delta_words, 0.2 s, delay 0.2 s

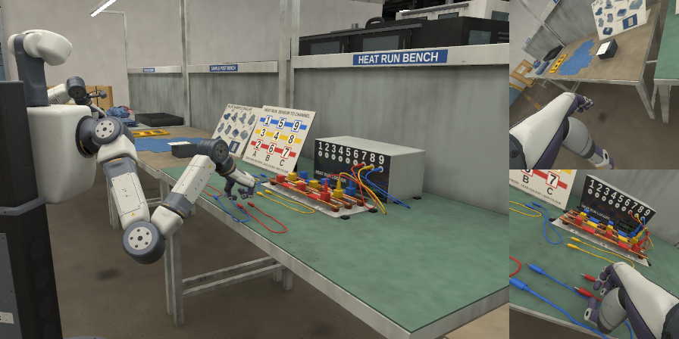R -50 403 1235, -9 97 21, 91 0 41, 6, tips 18 32 106, 18 63 108, 6 43 74, -10 40 66, -22 40 59. L -680 249 1722, 0 100 0, -16 0 -99, 96, tips 15 12 123, 21 -106 124, 4 -106 125, -13 -107 122, -28 -104 102. Base. Camera 1252, 0 23 97, 100 0 0

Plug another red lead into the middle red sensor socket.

R right 4 down 32 away 15 ccw 1 close 1i499500500m500500500r500500500l500500500 L right 0 B500500500
